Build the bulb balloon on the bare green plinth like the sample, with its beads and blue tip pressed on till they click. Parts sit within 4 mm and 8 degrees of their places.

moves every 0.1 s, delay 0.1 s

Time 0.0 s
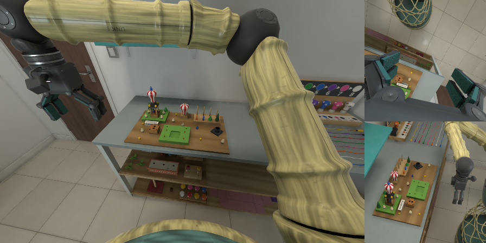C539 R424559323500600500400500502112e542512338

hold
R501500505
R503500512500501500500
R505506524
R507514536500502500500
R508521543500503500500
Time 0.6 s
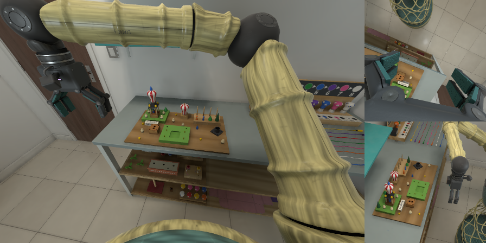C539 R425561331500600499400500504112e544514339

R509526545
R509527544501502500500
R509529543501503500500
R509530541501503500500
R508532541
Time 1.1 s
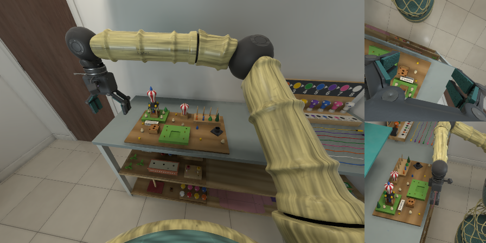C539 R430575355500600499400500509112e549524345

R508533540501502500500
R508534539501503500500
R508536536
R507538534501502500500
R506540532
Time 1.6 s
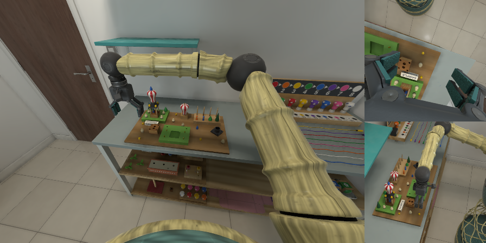C539 R435595376500600499401500512112e552536350

R505542529501501500500
R505542524501501500500
R503544518500501500500
R502538511
R501530505
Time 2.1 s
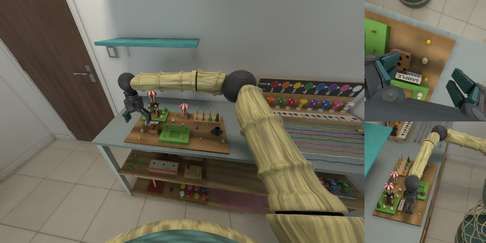C539 R438618390501600499401501515112e552550355

R500518502
R500508500
R500502499
hold
R500500500
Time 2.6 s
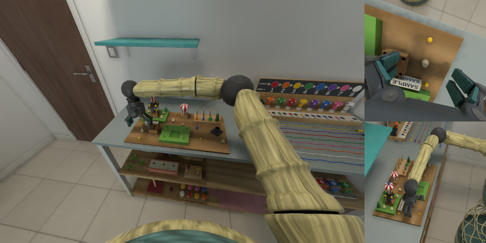C539 R438625391500600500401500515112e552554356

hold
R499500500500501500460
R500500500500501500460
R500500500500500500460
R500502500500500501460
R500505499500500501461
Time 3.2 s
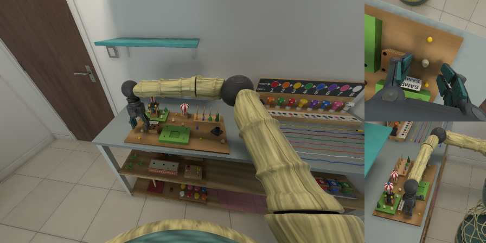C539 R438625391500600500401500515065e552554356

R501511499500500500500
R500517500
R499516500
R500510500
hold
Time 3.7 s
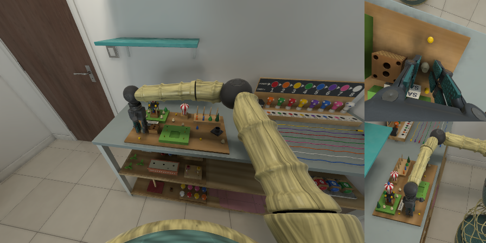C539 R438632391500600500401500516031e552558356

R500501500
R500501500500500500469
hold
hold
hold
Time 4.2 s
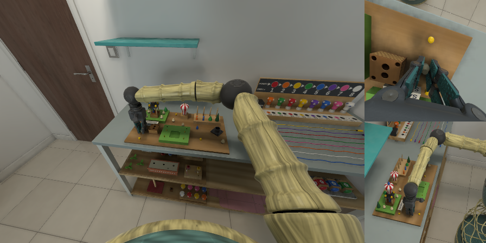C539 R438633391500600500401500516016e552558357

R500498500
R500491499
R503482498
R513474494
R525470489
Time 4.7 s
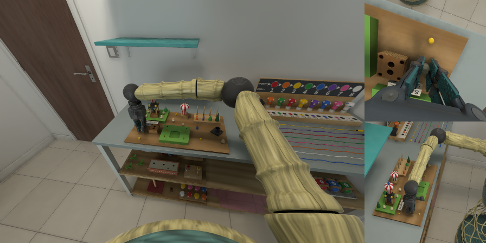C539 R440628390500600500401500516015e553556356

R536475484
R542483481
R545490480
R545495480
R543501480
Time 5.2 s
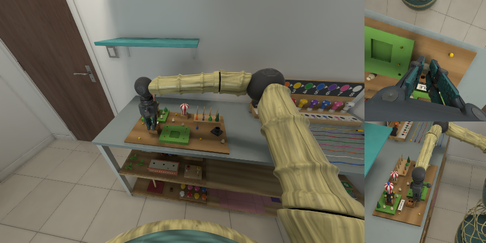C539 R460617381499600501401499515015e574548353

R538506483
R526511488
R515513493
R506510497
R502505499
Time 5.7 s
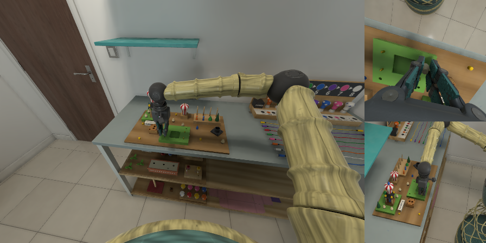C539 R475622374500600500401500516015e591548349

hold
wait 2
R500501500
R500503500
R500505500
R500505500
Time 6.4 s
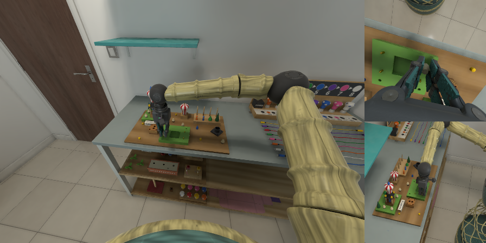C539 R475623374500600500401500516015e591549349

R500505500
R500505499
R500504499
R500505500e499507502
R500506500
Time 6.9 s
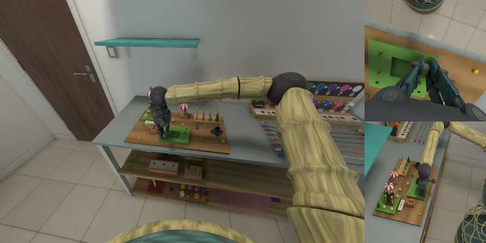C539 R475626374500600500401500516015e592550349

R500505500
R500503499
hold
R500502500
hold
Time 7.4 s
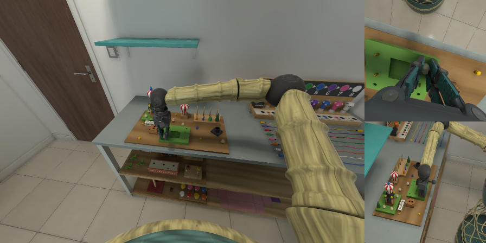C539 R475628374500600500401500516015e591552350

R500500500
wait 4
R500500500500500500510
hold
hold
hold
R500497500
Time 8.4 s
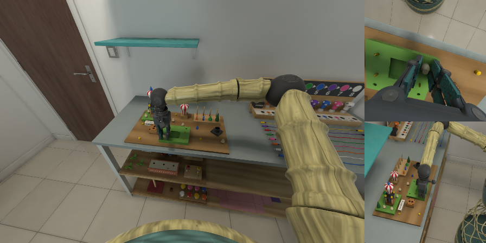C539 R475628374500600500401500516026e591552350

R500491500
R502484503
R508478509
R515478518
R522486527
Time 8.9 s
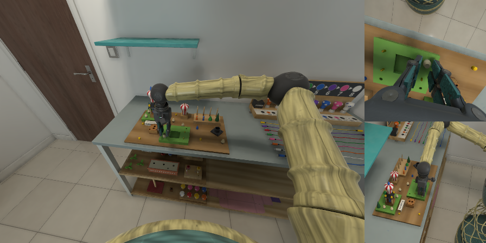C539 R477621376500600500401500516026e593549349

R526494532500500499505
R528499534
R528501534
R528503535500500500500
R526506533
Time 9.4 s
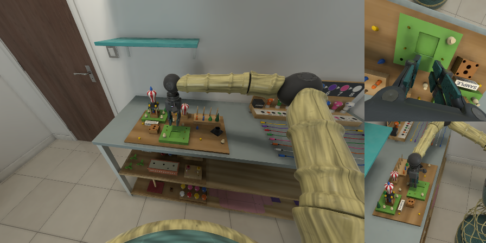C539 R491618392500600499401500516031e601549346

R524508530
R520510523e507511500
R512512514
R505512507
R501507502
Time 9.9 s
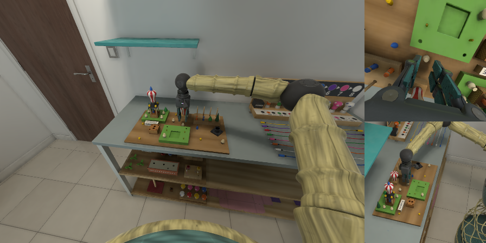C539 R503623407500600499401500516031e605555346

R500503500
hold
hold
hold
hold
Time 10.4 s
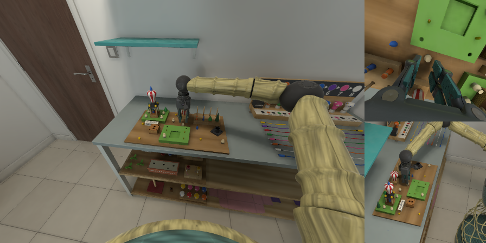C539 R503625407500600499401500516031e605556346

hold
R499504500
R498509500
R498515500
R499518500
R500514500
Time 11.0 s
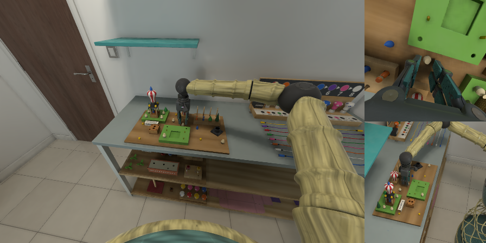C539 R503630407500600499401500516031e605557346

R500508500
R500503499500499500500
hold
hold
R499499500500500500470
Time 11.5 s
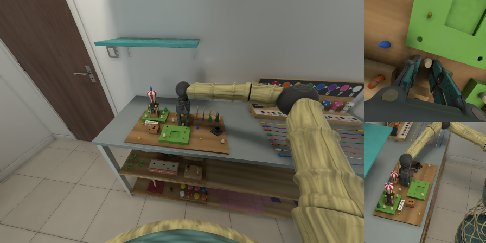C539 R503633407500600499401500515031e605559347

hold
hold
R500500500
R500499500
R500494500
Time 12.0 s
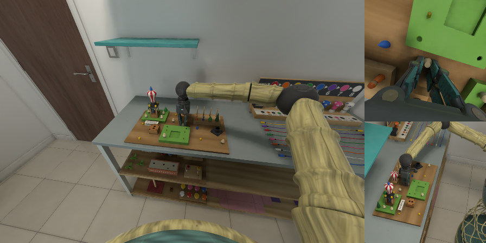C539 R503633407500600499401500515019e605559347

R500488499
R501479493
R502472486
R503474476
R504481467
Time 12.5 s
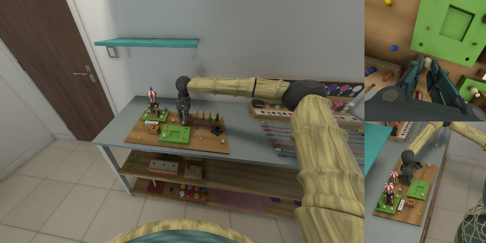C539 R503623403500600500401500515019e606555345

R504490465e516495491
R504498468
R503506477
R502510487
R500509495
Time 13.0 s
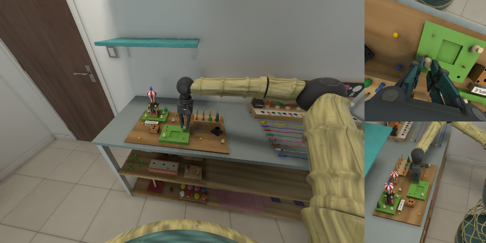C539 R505621387500600500401500515019e614551341

R499505498
hold
hold
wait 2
R500502500
R500504500
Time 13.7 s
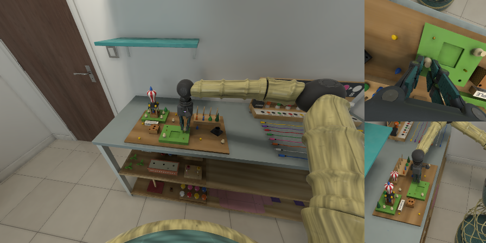C539 R505623387500600499401500515019e615552341

R500505500
R500504500
R500504500
R500504500
R500505499
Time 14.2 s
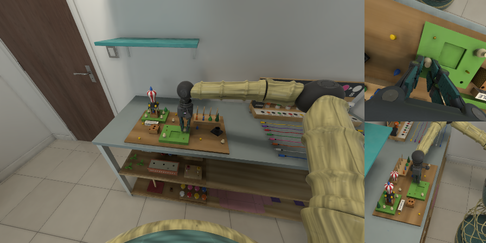C539 R505625387500600499401500515019e615553341

R500505499
R500504500
R500504500
hold
hold
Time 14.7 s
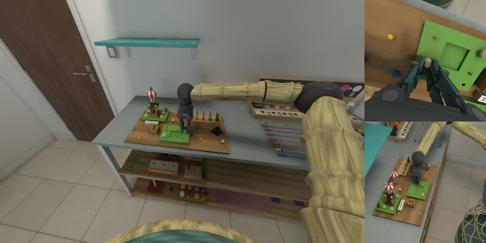C539 R505627387500600499401500515019e615554341

R499502499500501500510
hold
R500501500500500500500
hold
R500498500
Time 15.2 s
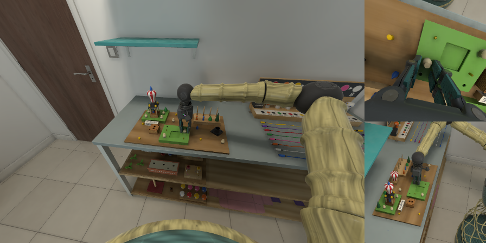C539 R505628387500600499401500515029e615555341

R499492500
R501485499
R510479496
R521477492
R532483488
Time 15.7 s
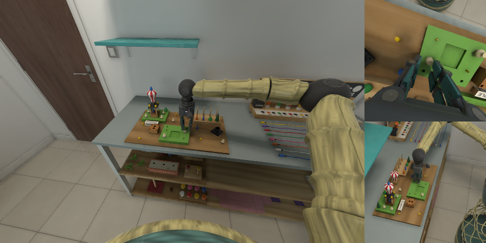C539 R509621385500600499401500515029e617552339

R539492485499500500503e537502477
R543497485e539506475
R544499485
R544500484
R543501484
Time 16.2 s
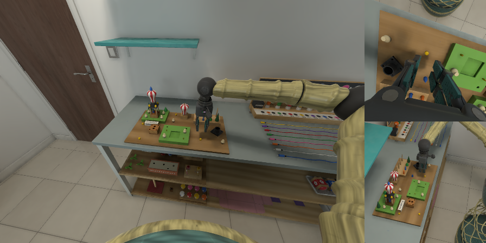C539 R531618377500600499401500515032e636552326

R542503484
R542505485
R540507486e531513469
R535509487
R524511491
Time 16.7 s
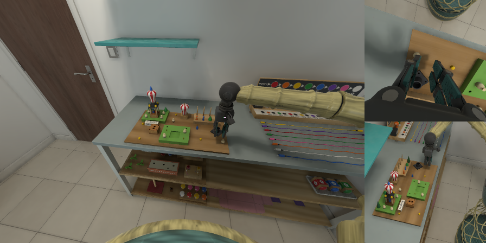C539 R553620369499600499401500515032e654556309

R512512495
R504509498
R501505499
hold
R499500500
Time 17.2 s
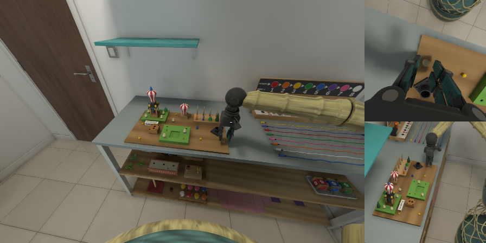C539 R559625367500600499401500515032e659559303

hold
hold
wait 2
R499505499
R498510498
R499515498
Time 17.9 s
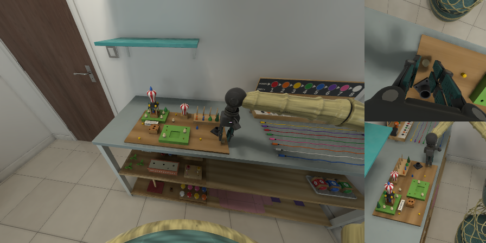C539 R559626367500600499401500515032e659560303

R499517500
R499513500
R499508500
hold
hold
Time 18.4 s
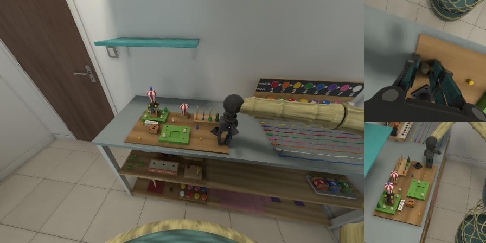C539 R558633366500600499401500515032e659562304

R500499500501500500468
hold
hold
hold
R499499500
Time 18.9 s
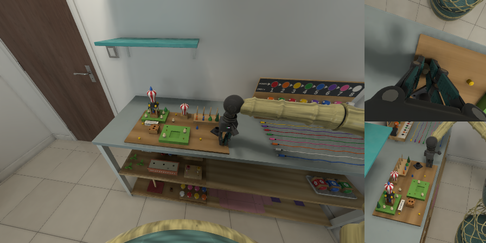C539 R558633366500600499401500515016e659562304

R499492500
R495484500
R481479501e488492513
R465478502
R455481502
